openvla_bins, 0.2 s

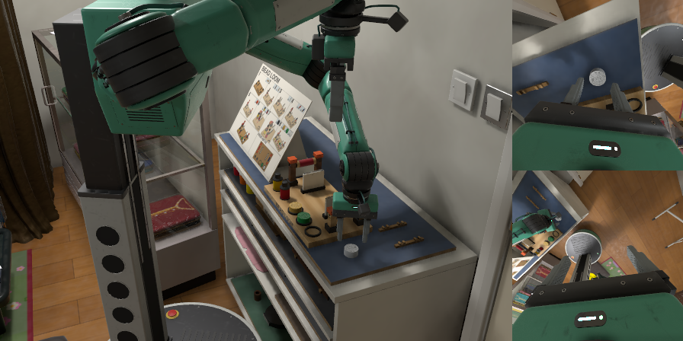R 140 -122 934, 2 87 49, -14 49 -86, 110. L 252 172 1402, 2 87 49, -99 -5 13, 53. Base. Camera 911, -2 -87 -49

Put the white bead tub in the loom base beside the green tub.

128 128 128 128 128 128 255 128 132 130 127 128 129 123 128 128 128
